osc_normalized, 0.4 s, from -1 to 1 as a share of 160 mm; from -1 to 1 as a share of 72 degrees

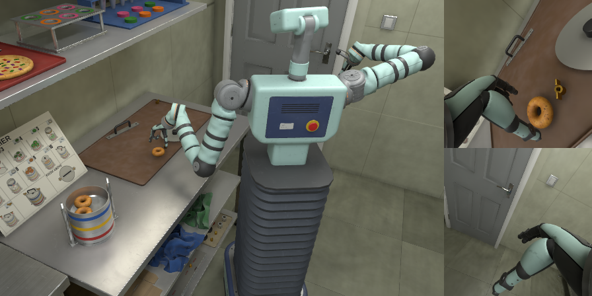R 458 -384 1168, 22 27 -94, 77 -63 0, 81, tips 13 -10 103, 18 89 104, 3 90 105. L 233 531 927, -17 11 -98, -50 -86 0, 51, tips 13 4 105, 12 -82 105, 5 -37 62. Base. Camera -1177 403 1884, 81 -10 -57, -9 -99 4

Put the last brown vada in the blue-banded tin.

[0.000, 0.000, 0.000, 0.000, 0.000, 0.000, -1.00, 0.000, 0.000, 0.000, 0.000, 0.000, 0.000, 0.000, 0.000, 0.000, -0.012, 0.007, -0.001, 0.000, 0.000, 0.000, -0.25, 0.000, 0.000, 0.000, 0.000, 0.000, 0.000, 0.000, 0.000, 0.000, 0.000, 0.000, 0.000]
